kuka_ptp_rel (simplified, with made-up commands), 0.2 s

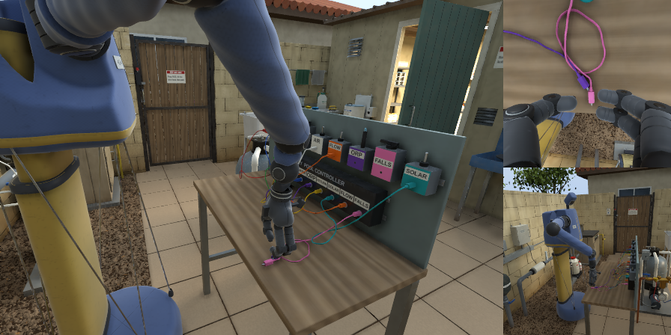R joints 101 66 -139 112 -47 -4 -142, 568 -476 64, -1 12 -99, 2 -99 -12, 30, tips 0 -27 158, 15 25 160, -15 26 160. Torso joints 866. Base. Camera 278 -1075 550, 31 89 -33, 94 -33 2

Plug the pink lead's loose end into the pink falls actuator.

PTP_REL {A1 -3.91, A2 0.45, A3 3.05, A4 -1.24, A5 -0.09, A6 -0.74, A7 -4.56}
GRIP(30.5)
